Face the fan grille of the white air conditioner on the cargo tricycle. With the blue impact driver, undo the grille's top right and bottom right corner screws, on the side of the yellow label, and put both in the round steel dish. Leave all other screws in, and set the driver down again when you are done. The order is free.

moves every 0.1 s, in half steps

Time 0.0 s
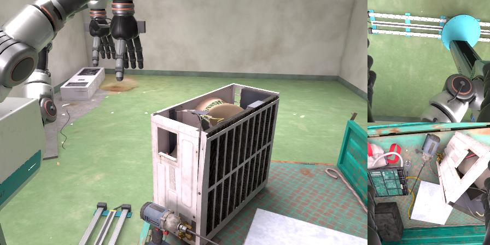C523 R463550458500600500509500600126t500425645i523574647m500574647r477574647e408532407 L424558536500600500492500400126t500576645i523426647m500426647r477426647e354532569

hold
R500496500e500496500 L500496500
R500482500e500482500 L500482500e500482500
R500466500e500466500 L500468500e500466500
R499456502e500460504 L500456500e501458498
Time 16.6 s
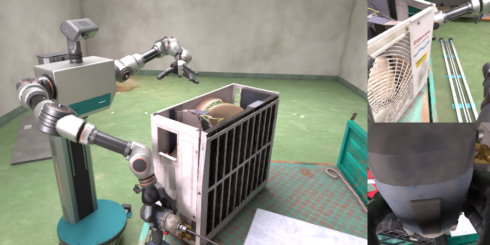C523 R486684455531594486554495584059t500459645i523533647m500536647r477534647e390603488 L494590590484526405401500517126t500576645i523398630m500426647r477398630e477573727

R498500499t500505499i500498499m500497499r500497499
Rt500518496i500492498m500490498r500491498
Rt500530491i500485496m500482496r500483496
Rt500533490i500482496m500480496r500481496
Rt500533490i500481496m500479496r500480496
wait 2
R499494502i500482496 L498496499
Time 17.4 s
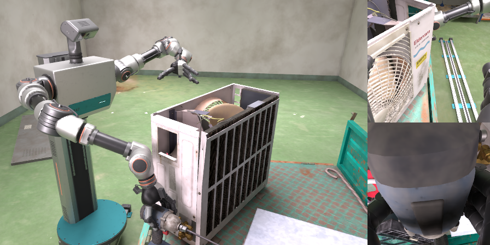C523 R486684455531594486555495584057t500462645i523532646m500536647r477534646e390603488 L494590590484526405401500517126t500576645i523398630m500426647r477398630e477573727

R499480502e502476501 L498482499e503486499
R500462500e503458502 L499466502e502470501
R500440500e500448500 L497454505e500458500
R498426503e495444497 L496446507e498454499
R497422505e493442493 L496450507e499456497
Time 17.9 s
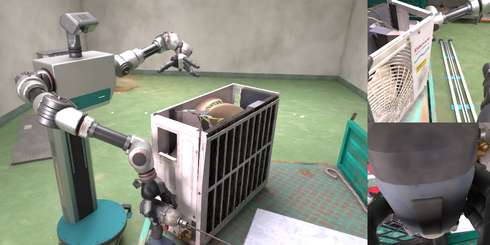C523 R486676454530594486555495584057t500462645i523532647m500536647r477534647e390593488 L494580590483526405401500517126t500576645i523398630m500426647r477398630e477564727

R497434505e493448496 L497458505e500462500
R498446503e497454498 L498462503e501462498
R499456502e500460500 L498470503e503464499
R497468501e502470501 L498482503e503474499
R495482504
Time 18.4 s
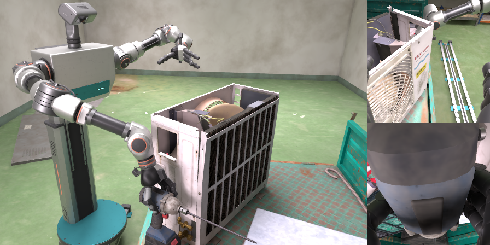C523 R486665454531594486555495584057t500462645i523532647m500536647r477534646e390583488 L494571590484526405401500517126t500576645i523398630m500426647r477398630e478554727

R497488505
hold
hold
hold
hold
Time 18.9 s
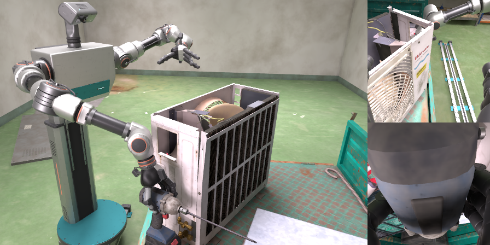C523 R486666455531594486555495584057t500462645i523532647m500536647r477534647e390583488 L494571590484526405401500517126t500576645i523398630m500426647r477398630e478554727

L499498509
L506498516498498499500
L513500525498496499500
L517502532500494500500e485512519
L521504537500492500500e483514523
